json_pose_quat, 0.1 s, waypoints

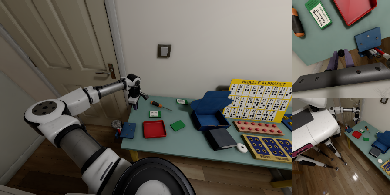R 682 163 118, -1 0 -100, -99 10 1, 21. Base. Camera 251 14 655, 70 12 -70, 17 -99 0
{"arm": {"position": [0.682, 0.163, 0.118], "rotation": [0.005, 0.671, -0.741, -0.005], "gripper": 0.021}, "base": [0.000, 0.000, 0.000]}

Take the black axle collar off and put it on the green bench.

{"arm": {"position": [0.684, 0.160, 0.046], "rotation": [0.004, 0.612, -0.791, -0.005], "gripper": 0.017}, "base": [-0.001, 0.000, -0.001]}
